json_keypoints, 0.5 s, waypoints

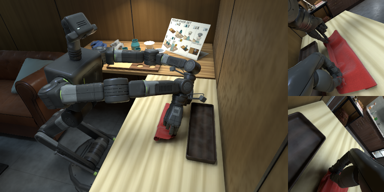R 596 -133 49, -18 0 -98, 0 -100 0, 0, tips 15 38 125, 25 48 125, 6 49 125, -10 43 56, -22 42 51. L 596 65 49, -18 -1 -98, 0 100 -1, 0, tips 15 -38 124, 23 -51 126, 7 -50 126, -10 -43 56, -22 -42 51. Base. Camera 678 -723 696, -27 76 -59, 95 29 -7
{"right": {"points": [617.5, -133.8, 167.1, 595.6, -123.3, 49.2, 595.7, -143.3, 49.1], "thumb": [15.3, 38.0, 124.7], "index": [25.2, 48.0, 125.0], "middle": [5.9, 49.3, 125.1], "ring": [-10.5, 42.7, 55.5], "little": [-22.1, 41.6, 50.7]}, "left": {"points": [616.7, 66.4, 167.4, 595.6, 75.4, 49.1, 595.7, 55.4, 49.3], "thumb": [15.0, -38.4, 124.3], "index": [23.3, -50.9, 125.6], "middle": [6.6, -50.4, 126.3], "ring": [-10.3, -43.1, 56.0], "little": [-21.9, -41.6, 50.9]}, "base": [0.0, 0.0, 0.000]}

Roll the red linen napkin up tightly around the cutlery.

{"right": {"points": [641.1, -133.5, 145.2, 619.9, -123.1, 27.1, 620.1, -143.7, 27.0], "thumb": [17.1, 57.8, 116.9], "index": [21.6, 40.0, 121.8], "middle": [5.2, 40.7, 120.4], "ring": [-10.7, 43.0, 55.2], "little": [-21.6, 41.6, 50.7]}, "left": {"points": [639.4, 67.4, 145.5, 618.7, 77.1, 27.2, 618.8, 57.0, 27.3], "thumb": [17.0, -56.4, 117.2], "index": [21.1, -41.7, 121.7], "middle": [5.2, -39.4, 120.6], "ring": [-10.7, -42.6, 55.7], "little": [-21.5, -41.6, 50.9]}, "base": [0.0, -0.1, 0.000]}
